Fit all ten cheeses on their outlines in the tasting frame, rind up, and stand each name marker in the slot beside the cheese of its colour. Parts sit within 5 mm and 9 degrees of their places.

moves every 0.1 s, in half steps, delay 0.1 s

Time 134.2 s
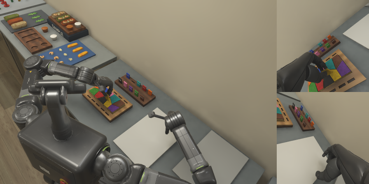C547 R557720396499600500530500595034t515513624i515581626m506543574r490540566l478539560e576681298 L472718444501600501428501430002t515462624i524446626m506444625r490458556l478459551e382683457

L468524453
L483542477
L495544495
L498534500
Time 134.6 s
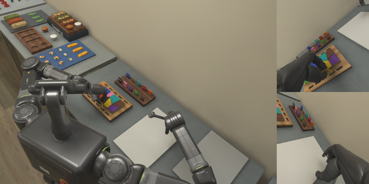C547 R557720396499600500530500595034t515513624i515581626m506543574r490540566l478539560e576681298 L466724435500600500428500430002t515462624i524446626m506444625r490458556l478459551e378684456

L498518502
L498510500
hold
Lm500506497r500499500
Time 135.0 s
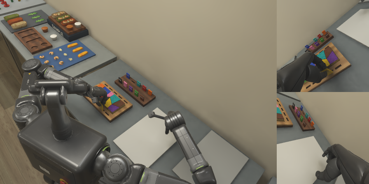C547 R557720396499600500530500595034t515513624i515581626m506543574r490540566l478539560e576681298 L466728436500600500428500430002t515462624i524446626m506444625r490458556l478459551e378687456

hold
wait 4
L498500500
L498500500500498500500
L500500500502496500500
